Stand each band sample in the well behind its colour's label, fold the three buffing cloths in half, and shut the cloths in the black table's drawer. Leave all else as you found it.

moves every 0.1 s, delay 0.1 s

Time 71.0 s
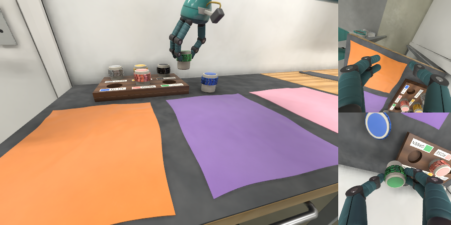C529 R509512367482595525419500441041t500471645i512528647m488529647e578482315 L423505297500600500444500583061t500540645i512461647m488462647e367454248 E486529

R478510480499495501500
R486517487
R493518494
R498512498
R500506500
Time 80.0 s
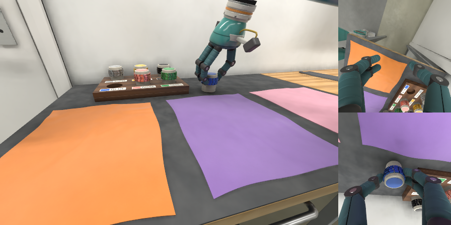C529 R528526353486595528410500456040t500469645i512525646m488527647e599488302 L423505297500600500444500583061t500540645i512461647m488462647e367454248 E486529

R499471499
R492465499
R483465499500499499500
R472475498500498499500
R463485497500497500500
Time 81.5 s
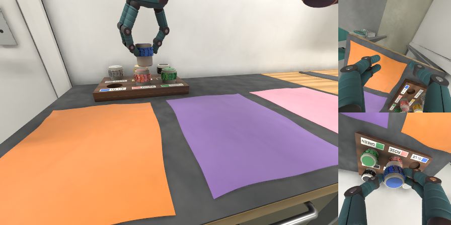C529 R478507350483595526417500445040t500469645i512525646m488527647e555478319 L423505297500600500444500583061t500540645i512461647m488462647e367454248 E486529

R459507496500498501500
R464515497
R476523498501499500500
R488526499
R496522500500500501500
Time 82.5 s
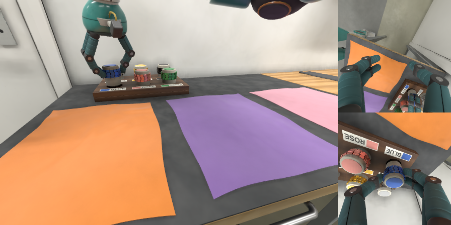C529 R457520348482595526419500442040t500469645i512525646m488527647e538482317 L423505297500600500444500583061t500540645i512461647m488462647e367454248 E486529

R500500500
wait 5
R501500500
R501501499
hold
R501501499
R501502500
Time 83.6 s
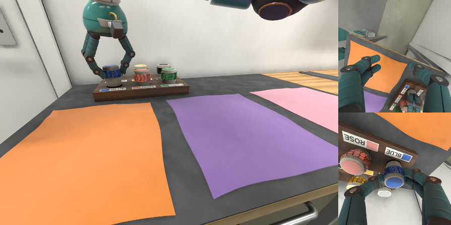C529 R458520348482595526419500442040t500469645i512525646m488527647e538482317 L423505297500600500444500583061t500540645i512461647m488462647e367454248 E486529

R500503500
R500503500
R500503500
R500504500
R500504500
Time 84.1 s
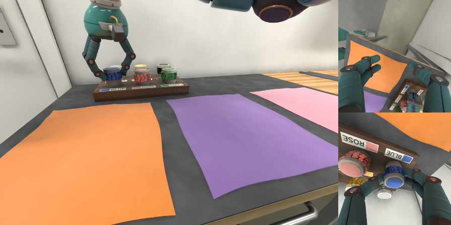C529 R458522348482595526419500442040t500469645i512525646m488527647e538483317 L423505297500600500444500583061t500540645i512461647m488462647e367454248 E486529

R500504500
R500503500
R500504500
R500504500
R500504500
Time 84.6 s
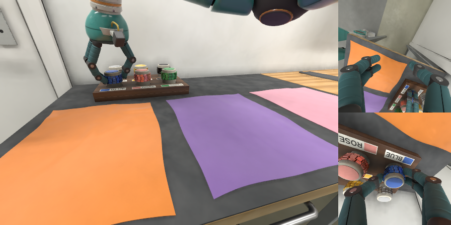C529 R458524348482595526419500442040t500469645i512525646m488527647e538484317 L423505297500600500444500583061t500540645i512461647m488462647e367454248 E486529

R500505500
R500500500
hold
R500500500
hold
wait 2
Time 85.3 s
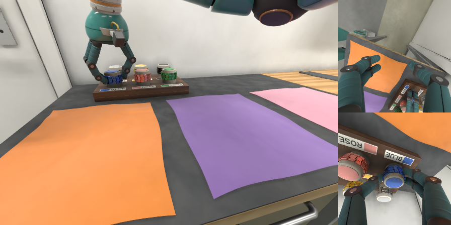C529 R458524348482595526419500442041t500468646i512525646m488527647e538485317 L423505297500600500444500583061t500540645i512461647m488462647e367454248 E486529

Rt500508499i500495499m500494499
Rt500501500i500499500m500499500
Rt500499500i500501500m500501500
Rt500498500i500503500m500503500
Rt500497500i500504500m500504500
Rt500493500i500510500m500509500
Rt500494500
Rt500498500m500505500
Rm500502500
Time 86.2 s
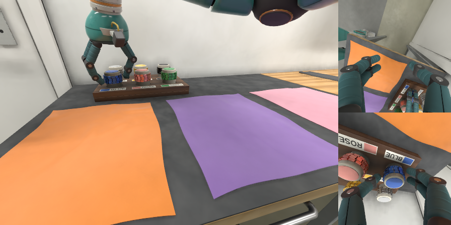C529 R458524348482595526419500442057t500461646i512535646m488536647e538485317 L423505297500600500444500583061t500540645i512461647m488462647e367454248 E486529

hold
Ri500501500
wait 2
R500496500
R500490500
R500480500
R501474499500498500500
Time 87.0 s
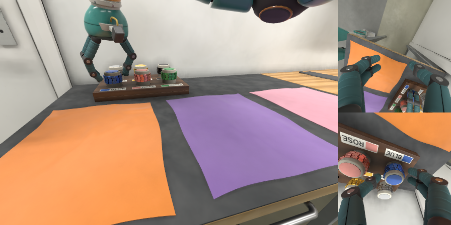C529 R458521348482595526419500442058t500462646i512536646m488536647e538483317 L423505297500600500444500583061t500540645i512461647m488462647e367454248 E486529

R505473497500493500500
R511478495500488500500
R516483492500486500500
R519487490501485499500
R518493490503486497500
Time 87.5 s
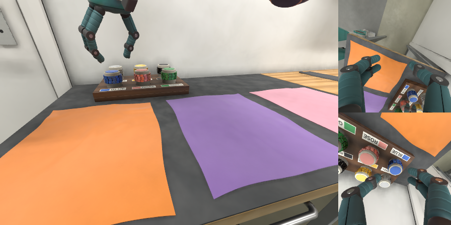C529 R463509345478595522430500428058t500462646i512536646m488536647e543478319 L423505297500600500444500583061t500540645i512461647m488462647e367454248 E486529

R514498491505488496500
R512500492507489495500
R512500492508490494500
R513500492508490494500 L502500501501501501500
R512500492508490494500 L505500503503502501500
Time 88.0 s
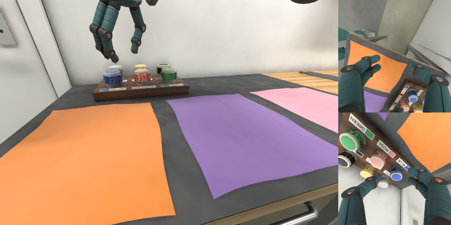C529 R470508340481594528449515415058t500462646i512536646m488536647e551476320 L423505297500600500444500583061t500540645i512461647m488462647e367454248 E486529

R512501492508490493500 L509501505506503502500
R512501492509490493500 L512502508508504504500
R512501492509490494500 L515502510510505505500
R512501492508489494500 L517502511512506505500
R513500492508489494500 L518503511512506505500
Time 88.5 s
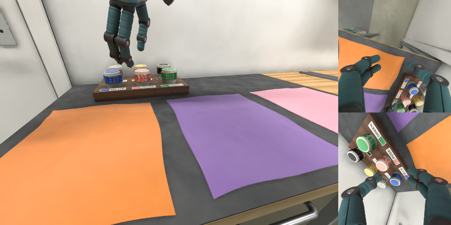C529 R477508336485590540469534411058t500462646i512536646m488536647e556474320 L429505301494599514451485586061t500540645i512461647m488462647e370454252 E486529

R512500491508490494500 L517503511512506505500
R512501491508490494500 L517503511512506505500
R512501491508489494500 L518503512512507505500
R512501492508490494500 L518503512512507506500
R512501492508490494500 L518503511513506506500
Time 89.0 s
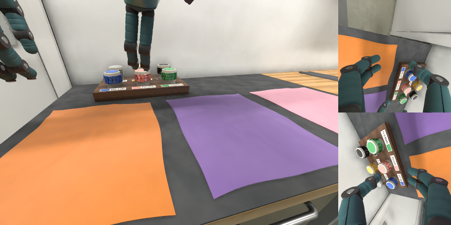C529 R484508331487585551492550414058t500462646i512536646m488536647e561473320 L439507308488592537464461585061t500540645i512461647m488462647e375457261 E486529

R512501492508490494500 L518503511513506505500
R512501491509490494500 L518503511512506505500e513503515
R511501492508490494500 L515502510511506505500
R510501494506492495500 L513502508509505504500
R506501495504495497500 L509503506506503502500
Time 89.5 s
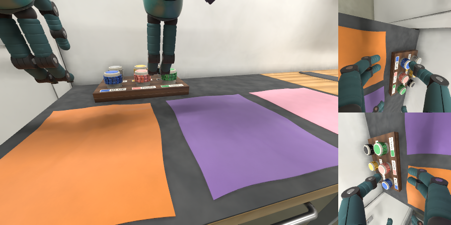C529 R494505325485578560514562423058t500462646i512536646m488536647e570467318 L452504311484580558478440577061t500540645i512461647m488462647e387455266 E486529

R504501497502497498500 L506501504504502501500
R502500499501498499500 L502501502502501501500
R500500500
L500500500
hold
hold
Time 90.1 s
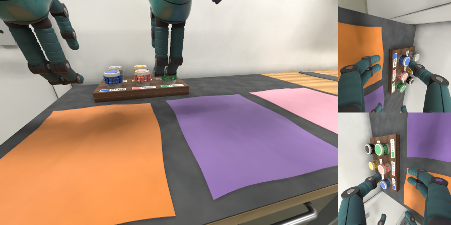C529 R495505324484577562520564426058t500462646i512536646m488536647e571466317 L454505313484577562481436574061t500540645i512461647m488462647e389457268 E486529

B494502500
B483504500
B470507499
B459510499
B450512499
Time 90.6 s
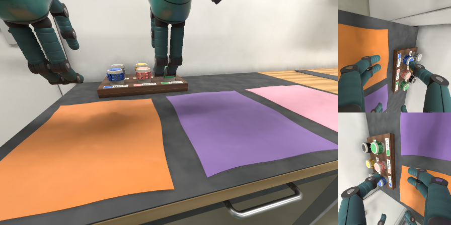C529 R498508322485577562519564425058t500462646i512536646m488536647e574469317 L457508312484577562481436574061t500540645i512461647m488462647e392460269 E486529

B444513499
B440514499
B438515498
B439515498
B443514499
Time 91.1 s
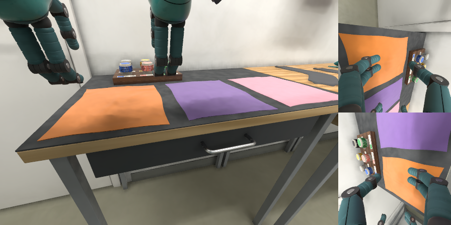C529 R498506319485577562519564425058t500462646i512536646m488536647e574468316 L456506309484577562481436574061t500540645i512461647m488462647e391459268 E486529

B449512499
B456510499
B467508499
B479505500
B490502500
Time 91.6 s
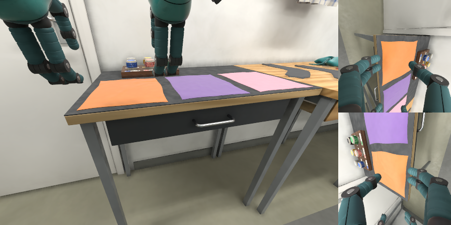C529 R499507324485577562519564426058t500462646i512536646m488536647e576470319 L458507314484576563481435574061t500540645i512461647m488462647e393460271 E486529

hold
hold
hold
hold
hold
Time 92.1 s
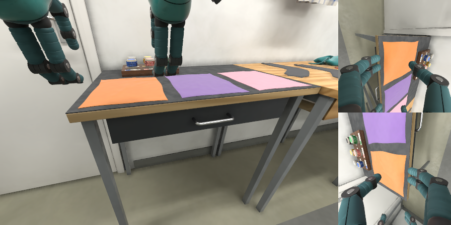C528 R496502323485577562518564425058t500462646i512536646m488536647e572464315 L455502313485577562482436574061t500540645i512461647m488462647e390455268 E486529

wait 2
E505500
E523500
E545500
E558500
E549500
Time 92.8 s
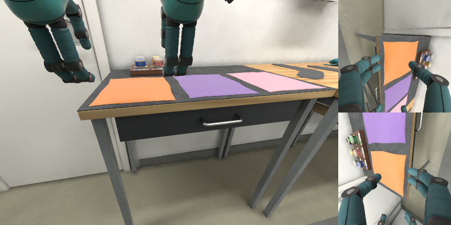C528 R501502323488577563515564425058t500462646i512536646m488536647e577464311 L459502315488577563486436575061t500540645i512461647m488462647e392455274 E490529

hold
hold
hold
hold
hold
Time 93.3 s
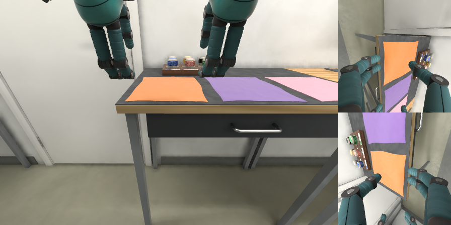C529 R520510325500577564500564423058t500462646i512536646m488536647e592471299 L477510325500577564500436577061t500540645i512461647m488462647e403462298 E500529

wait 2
Lt500503501i500498501m500497501
Lt500512503i500489502m500488502
Lt500520503i500477502m500476502
Lt500529500i500474500m500474500
Lt500525497i500476498m500476498
Lt500515497
Lt500506498i500492498
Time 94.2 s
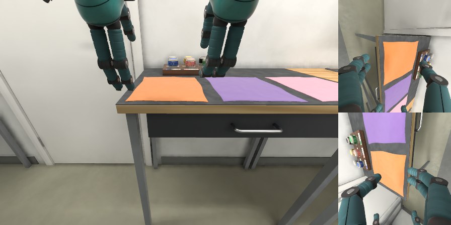C529 R520510325500577564500564423058t500462646i512536646m488536647e592471299 L477510325500577564500436577118t500569647i512434648m488434648e404462298 E500529

hold
hold
Rt500498501i500503501m500503501
Rt500488503i500513503m500512503
Rt500479503i500525503m500523502
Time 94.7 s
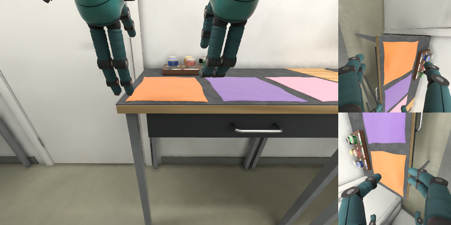C529 R520510325500577564500564423059t500461646i512537646m488537647e592471299 L477510325500577564500436577126t500575645i512426647m488426647e404462298 E500529

Rt500469499i500528500m500532499
Rt500473497i500525497m500523498
Rt500484497m500516497
Rt500493498i500508498
hold
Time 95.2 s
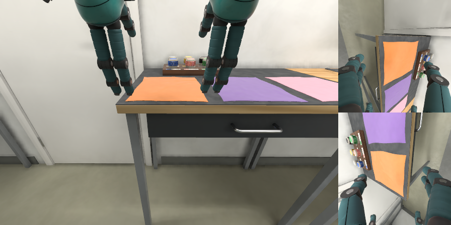C529 R520510325500577564500564423126t500426646i512571647m488570648e592471299 L477510325500577564500436577126t500575645i512426646m488426647e404462298 E500529

Rt500500499i500499500m500500499 Lt500499500i500501500
R500501500t500509500i500490500m500491500 L500501500t500490500i500510500m500509499
R500502501t500512500i500488500m500488500 L500502501t500488500i500512500m500512500
R500504501t500512500i500489500m500488500 L500504501t500489500i500511500
R500507502t500509500i500489500m500489500 L500507502t500492500i500511500m500510500
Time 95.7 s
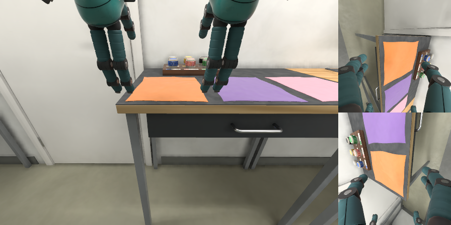C529 R520510325500577564500564423115t500433646i512565647m488565647e592472299 L477510325500577564500436577115t500567646i512435647m488434647e403462298 E500529

R500509503t500506500i500489500m500489500 L499509502t500493500i500511500m500510500
R501511503t500505500i500489500m500489500 L499510502t500494500i500511500m500510500
R501511503t500506500i500489500m500489500 L499511503t500494500i500511500m500510500
R501511504t500507500i500489500m500489500 L499512503t500494500i500511500m500511500
R501511504t500508500i500489500m500489500 L499511503t500493500i500511500m500511500
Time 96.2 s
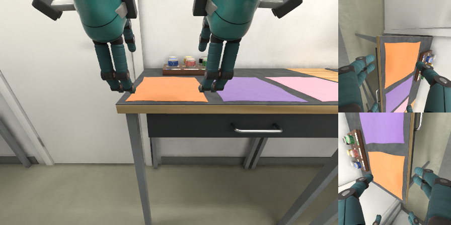C529 R520515326500577564500564423088t500444646i512549647m488549647e593475299 L477515326500577564500436577089t500556646i512450647m488448647e403466298 E500529

R501512503t500509500i500496500m500495500 L500511503t500492500i500505500m500510500
R500512503t500509500i500496500m500496500 L500511503t500491500i500505500m500504500
R500511504t500509500 L499511503t500491500m500504500
R501511504t500498500 L499511503t500501500i500501500m500501500
R501511503t500503499i500493499m500494499 L499512503t500500499i500504499m500505499
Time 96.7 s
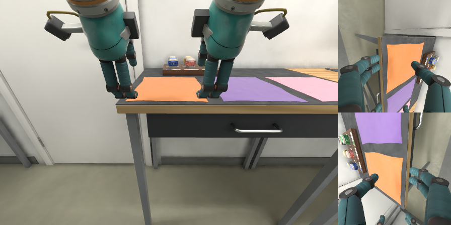C529 R520521328500577564500564423066t500457646i512539647m488539647e594478298 L477521328500577564500436577067t500544646i512461647m488460647e403470297 E500529

R500512503t500501500i500499500m500499500 L499512503t500497500i500501500m500501500
R500512504t500508499i500496499m500496499 L499511503t500496500e500502500
R501511504t500503500i500502500m500502500 L499511503t500495500m500499500e500503500
R501511503i500502500 L499511503500499500500i500503499m500503499e499507499
R501511503 L500511502t500492499i500508499m500508499e499508499
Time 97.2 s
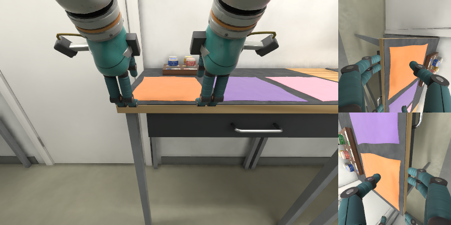C529 R518524328501577564500564423057t500461645i512535646m488536646e591478295 L473523328500576564500436576062t500541646i512462647m488462647e399468295 E500529

R500512503500500501500 L500511503t500499500i500499500m500499500e500504500
R500512504 L499512503i500497501e500504500
R501511504 L499511503e499507499
R501511503 L499511503i500498500m500498500e499508498
R500511503 L499511503e499506499
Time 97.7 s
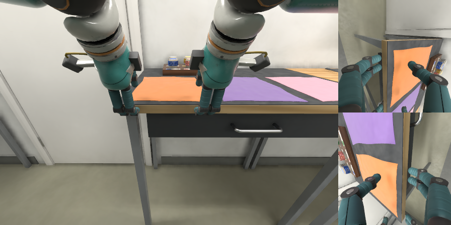C529 R521534332500577564500564423060t500461646i512538647m488538646e595485296 L476534331499577564500436577059t500538646i512463647m488463647e403476297 E500529

R500510503 L500510503
R501510503 L500510502
R500507503 L499507502
R500505501 L499505501
R500502500
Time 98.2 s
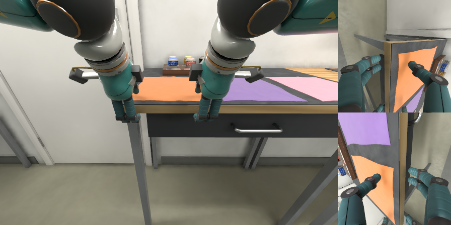C529 R522539334500577564500564423060t500461646i512538647m488538646e595488295 L475539333499577564500436577059t500539646i512462647m488462647e403479296 E500529

hold
hold
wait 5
R500501501 L500501501
R500503501501499500500 L500503501500500499500
R500505501 L500505501
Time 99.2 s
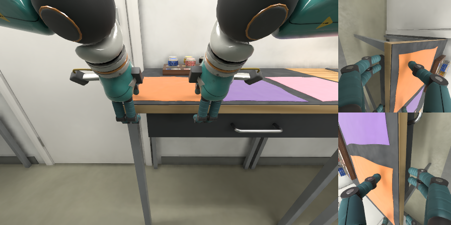C529 R522540334500577564500564423060t500461646i512538647m488538646e595488295 L475540333500577564500436577059t500539646i512462647m488462647e403479296 E500529

R500505501 L500505501
R499505501 L500506501
R500505501 L500505501
R500504501 L500505501
R500504501
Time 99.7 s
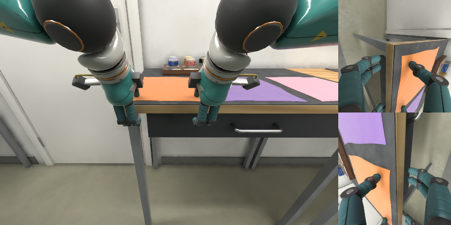C528 R522542335499576565501565424060t500460645i512538647m488538646e595490294 L475542334500576565499435576060t500540645i512462647m488462647e402481296 E500529

L500503501
Rt500501500
hold
R500502501
Rt500502500 L500502502t500498500
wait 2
L500502501
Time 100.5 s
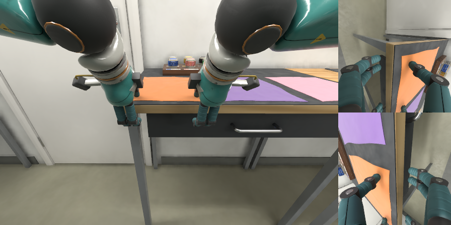C528 R522543335499576565501565424061t500460645i512538647m488538646e595490294 L475542334500576565499435576060t500539645i512462647m488462647e402481296 E500529

hold
Rt500503500i500498500m500498500
R501502500t500506500i500496500m500496500 L500502500t500494500i500505500m500505500
R501501499i500495500 L500501499t500497500i500503500m500503500
Rt500507500i500495500m500496500 Lt500493500i500505500m500505500
R500500498t500509499i500495499m500495499 L500500498t500483497i500511498m500511498
R500500497t500510498i500495499m500495499 L500500497t500495500i500503500m500503500
R500500497t500511498i500495499m500494499 L500500497t500486497i500510498m500510498
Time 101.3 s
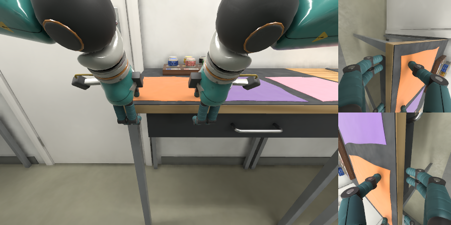C529 R522542335499576565501565424053t500462645i512532646m488533646e595490294 L475541334500576565499435576052t500537645i512468646m488468646e402481296 E500529

R501500497t500512498i500495499m500494499 L500501497t500496500i500502500m500502500
R501500497t500512499i500495500m500494500 L500501497t500487498i500508499m500508499
R500501497 L500501497t500494499i500503500m500503500
R500501497t500506499i500498500m500499500 L500501497t500488498i500507499m500507499
R500501496t500507499i500498500m500499500 L500501497t500493499i500503500m500503500
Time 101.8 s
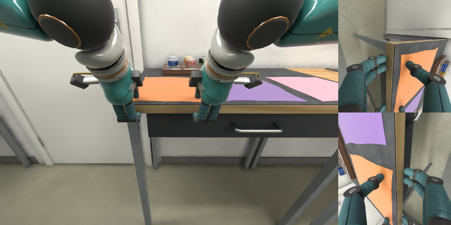C529 R522541334499576565501565424042t500468645i512527646m488527646e595490294 L476541333500576565499435576041t500533645i512475646m488475646e402481296 E500529

Ri500498500 L499501496t500494499i500502500m500502500
R500502497i500498500m500499500 L499501496t500494499
R500501496 L500501497t500493499i500502500m500502500
Rt500507499i500498500m500499500 L500501497t500492499i500502500m500502500
R501502497t500507499m500498500 L500500497t500496499
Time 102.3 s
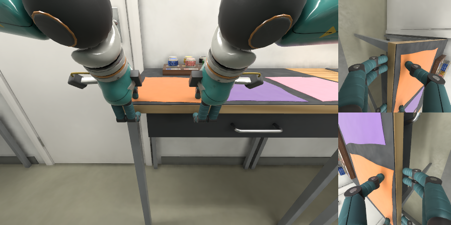C529 R522541333499576565501565424039t500469645i512525646m488525646e595490294 L475540332500576565499435576036t500531645i512477646m488477646e402481296 E500529

R501502497t500508499i500497500m500497500 Lt500484496i500510498m500510498
R500500500500500500500 L500500500500500500500t500495499i500502500m500502500
Rt500507499i500499500m500499500 Lt500484495i500510497m500510497
Rt500507499i500499500m500499500 Lt500486496i500508498m500508498
Ri500498500m500499500 Lt500491498i500505499m500505499
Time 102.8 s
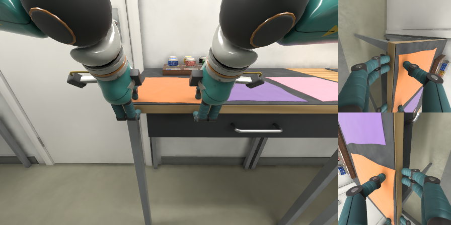C529 R522541333499575566501566425034t500472645i512523646m488523645e595490294 L475540331500576565499435576026t500525644i512482645m488482645e402481296 E500529

Lt500496500i500501500m500501500
Rm500499500 L500502500t500497500
R500502497t500507498m500499500 L500502499
R500502496 L500502498t500496500m500502500
R500503495i500498499m500499500 L500503497
R500500501500500500500m500499500 L500500501500500500500
R500500502 L500500501t500494499i500502500m500502500
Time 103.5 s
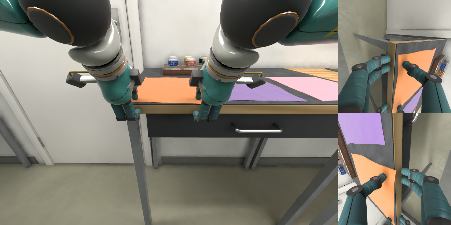C529 R522541332499575566501566425031t500473645i512521646m488521645e595490294 L475539331500576565499435576025t500526645i512483645m488483646e402481296 E500529

Rt500506499 Lt500495499
Ri500499500m500499500
Lt500495499i500502500
R500502499 L500502500t500501500i500492501m500492500
R500502498t500502500i500501501m500502501 L500503499i500490501m500490500
R500503496t500499501i500504501m500505501 L500504497i500490501m500490501
R500503495t500498501i500505501m500506501 L500503496t500500501i500497501m500497501
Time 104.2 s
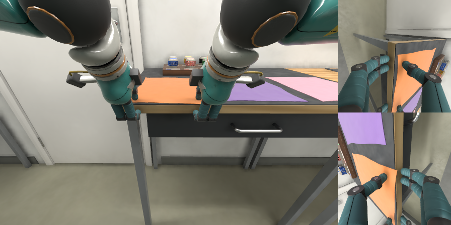C529 R522540332499575566500566425029t500475645i512521646m488521646e595490294 L476539331500576565499435576030t500525645i512478646m488478646e402481296 E500529

R500502495t500499500 L500502496
R500502496 L500502496t500497500i500502500m500502500
R500501496 L500502496t500495500
R500501496i500501500 L500502495t500494499
R500502496t500504499 L500503495t500493499
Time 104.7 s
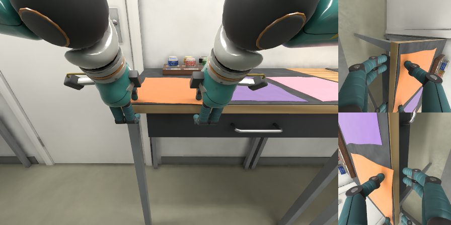C529 R522541330499575566501566425040t500469646i512526647m488526647e595491294 L475540329500575566499434575037t500530647i512476647m488475647e402482296 E500529

R500502495t500505499 L500503495t500492498
R501502496t500506498 L500503495t500491498
Rt500507498 Lt500490497
Rt500508498 Lt500490497
Lt500489497
